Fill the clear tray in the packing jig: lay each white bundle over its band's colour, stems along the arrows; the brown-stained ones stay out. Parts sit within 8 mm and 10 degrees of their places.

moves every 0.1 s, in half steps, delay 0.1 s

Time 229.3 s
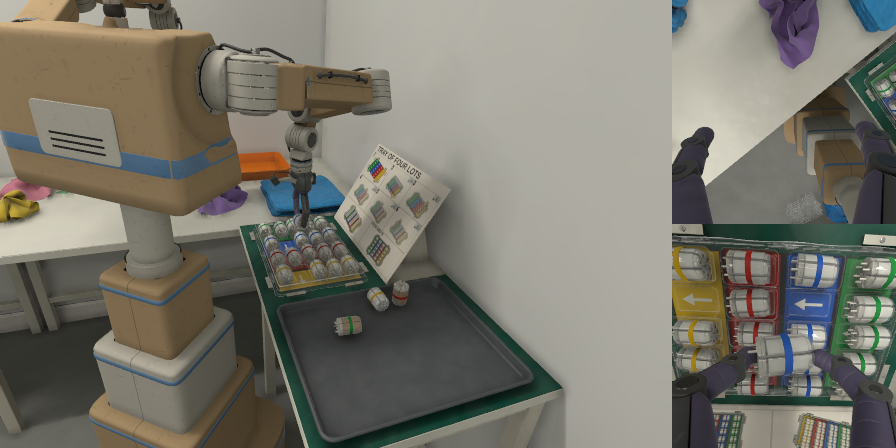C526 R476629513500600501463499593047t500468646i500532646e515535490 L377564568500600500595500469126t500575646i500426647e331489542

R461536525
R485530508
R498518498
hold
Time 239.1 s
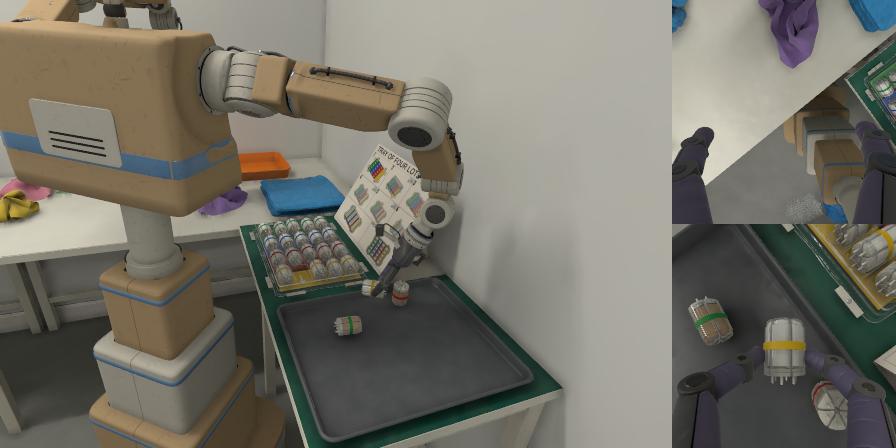C526 R534639445460590518552506585033t500476646i500525646e537530412 L377564568500600500595500469126t500575646i500426647e331490542

R492496487507590495500e464480412
R491498489506582495500
R491496491504566496500
R493496495504548496500
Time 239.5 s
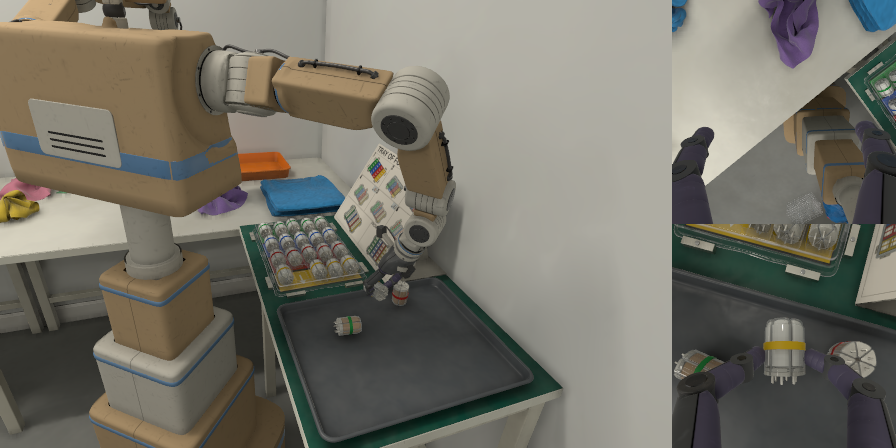C526 R534638444480590538590502544033t500476646i500525646e529526396 L377564568500600500595500469126t500575646i500426647e331489542

R496498496502528498500
R496498498502512498500
hold
hold
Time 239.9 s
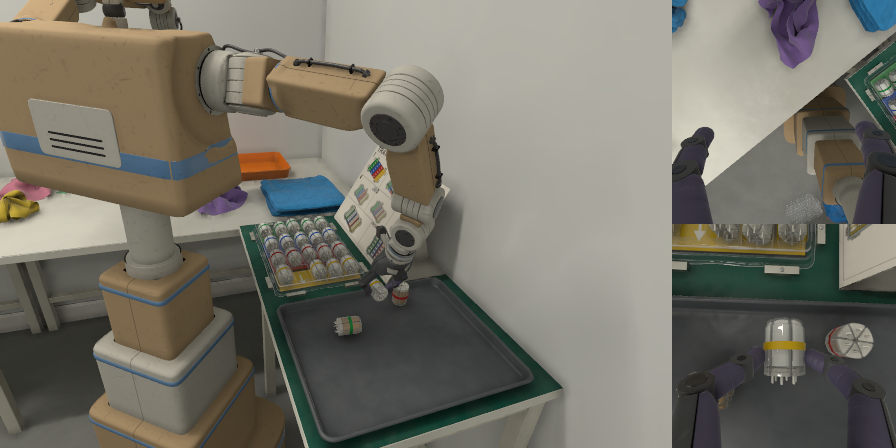C526 R534639444484590541593500536033t500476646i500525646e527526393 L377564568500600500595500469126t500575646i500426647e331490542

hold
R498506498
R498516498e514506520
R498526498e522510536
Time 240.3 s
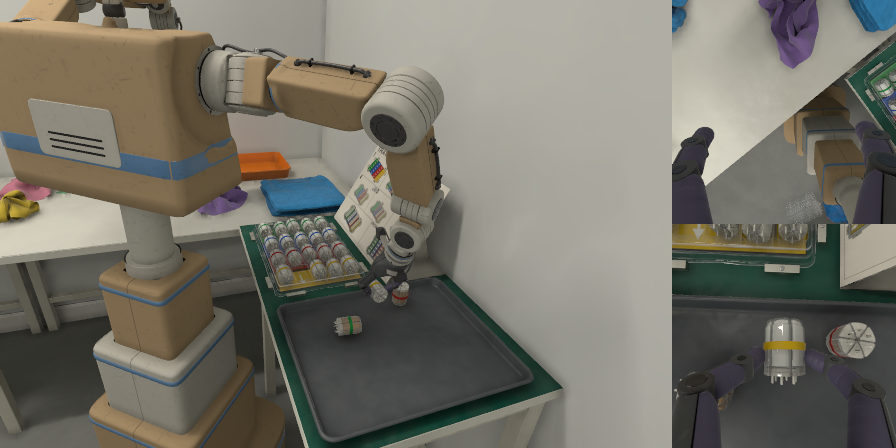C526 R534641444484590541593500536033t500476646i500525646e528527394 L377564568500600500595500469126t500575646i500426647e331489542

R498534498e525514545
R498532498e523516544
R498522498e518512536
R498512498
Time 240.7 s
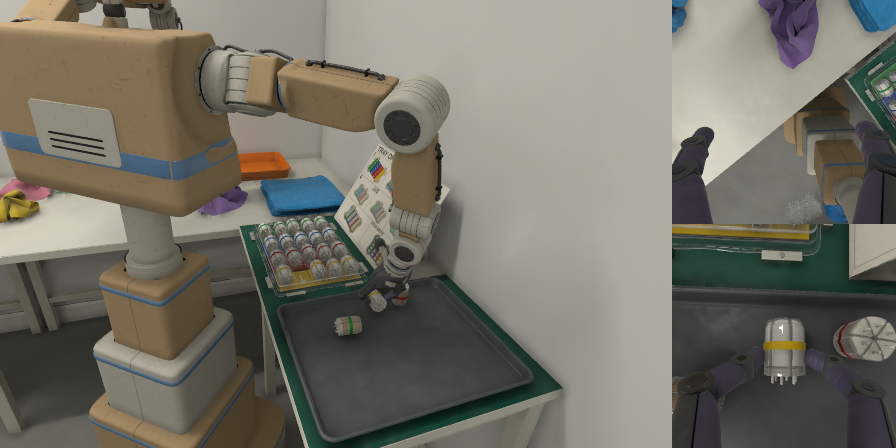C526 R534648444484590541593500536033t500476646i500525646e533529403 L377564568500600500595500469126t500575646i500426647e331489542

R498508498
hold
hold
hold
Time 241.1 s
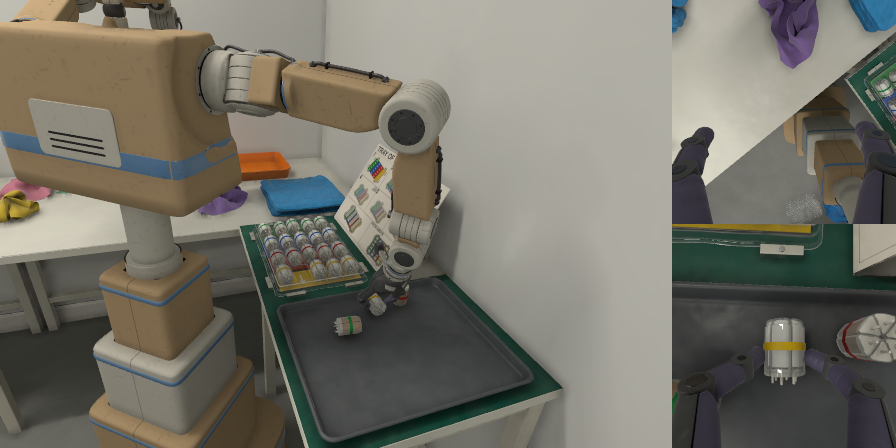C526 R534649444484590541593500536033t500476646i500525646e534530405 L377564568500600500595500469126t500575646i500426647e331489542

R498496498t500506498i500491498
R498496496t500501500i500499500
Rt500498500i500502500e505500507
R498492498t500496500i500504500
R498480498t500489500i500510500
R498466500498496498500t500485500i500514500e492476479 Le504500500
